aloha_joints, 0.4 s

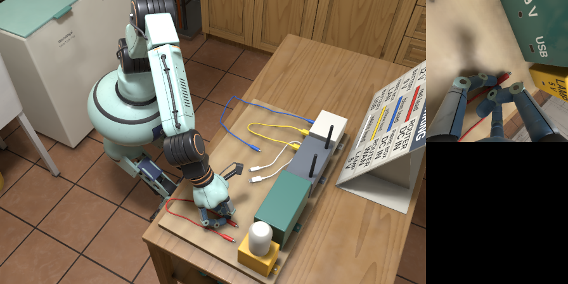R joints 42 25 88 37 43 -4, 501 -348 887, 44 1 -90, 45 -87 21, 12, tips 0 -9 139, -18 -10 95, -10 6 136. Torso joints 132. Base. Camera 767 -814 1825, -35 55 -76, 86 51 -3
[0.732, 0.438, 1.544, 0.651, 0.755, -0.074, 0.08, 0.000, -0.009, 0.139, -0.018, -0.010, 0.095, -0.010, 0.006, 0.136, 0.132, 0.000, 0.000, 0.000]

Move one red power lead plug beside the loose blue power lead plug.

[0.731, 0.441, 1.545, 0.653, 0.749, -0.077, 0.04, 0.000, 0.008, 0.130, -0.018, -0.011, 0.095, -0.004, 0.002, 0.132, 0.132, 0.000, 0.000, 0.000]
